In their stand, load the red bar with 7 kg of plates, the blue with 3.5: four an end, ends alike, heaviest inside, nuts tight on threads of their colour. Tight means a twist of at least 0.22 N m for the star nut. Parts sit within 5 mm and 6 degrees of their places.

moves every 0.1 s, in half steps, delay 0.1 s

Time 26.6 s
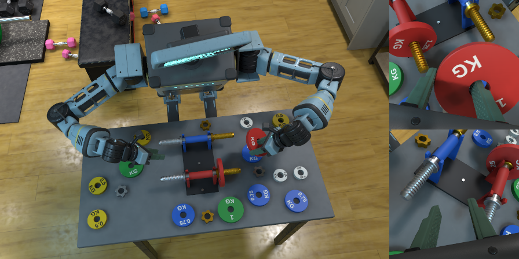C561 R456798390566572523567458439040e359777419 L546794394437576513544522587051e623757450

R510474497473484520500 L449462477513488526500
R510474497473484520500 L449464477513486526500
R510474497473484520500 L449468475513486526500
R510472497473484522500 L447472473511486526500e485506474
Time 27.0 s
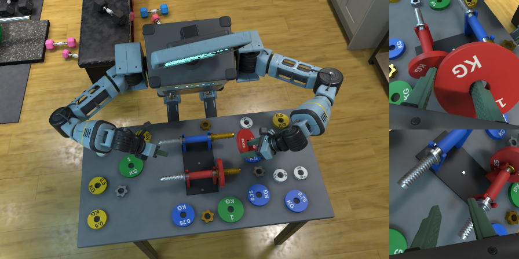C561 R458793389553583516579459455040e364773413 L536787389424563512533522592051e621759446

R508472497473484520500 L447476475511488526500e487508478
R508472497473484520500 L447478475513488526500e483510473
R509472495475484521500 L447482473513486526500
R511470495475484523500 L445488472513486526500
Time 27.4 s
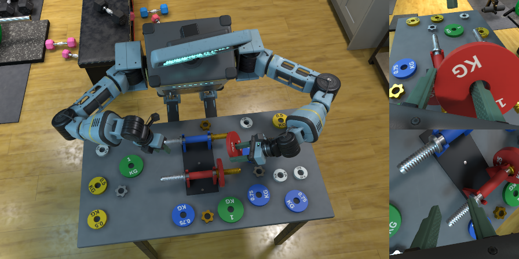C561 R460787388537593502590465474040e371765406 L524782383412546508519520596051e618761440

R511468495473484522500 L443490472513488526500
R509468495473484520500 L443494472513488526500
R509468495473484520500 L444500470513486526500
R509466495473484520500 L442504470512486528500
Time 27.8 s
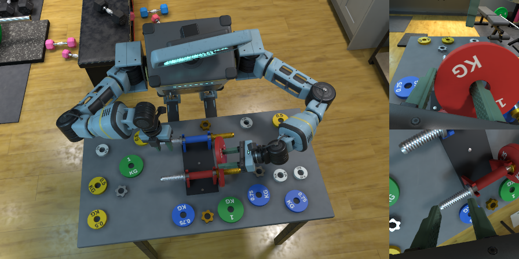C561 R462781387522597487597477491040e380757401 L511782376404529502506514599051e614767434

R507472495477486517500e523450497 L442510470512488528500
R505478497482490514500e513448506 L440514469513488526500e464552469
R504480499484492512500e514458504 L437514471511488524500e462550470
R504480499486492510500e513462506 L439510477509490521500e459548474
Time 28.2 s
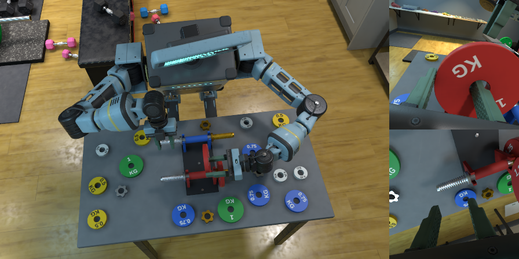C561 R464775386511595472599490504040e385747399 L499785368401510493494505600051e607778428

R504482499486492510500e511460508 L454504486506494513500
R504482499486492510500e511466506 L469498494
R504488501 L484492502
R502496500498498502500 L494494503
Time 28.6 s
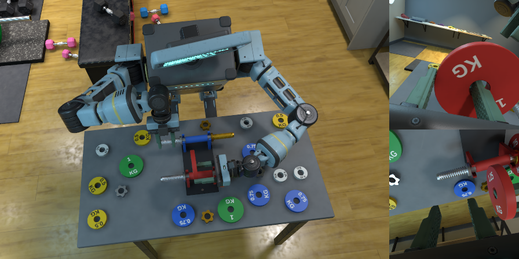C561 R465771385505592462599499510040e388739401 L488787364401501488488501599051e600785423

R500500500
hold
hold
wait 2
R499500504 L501492504503500505500
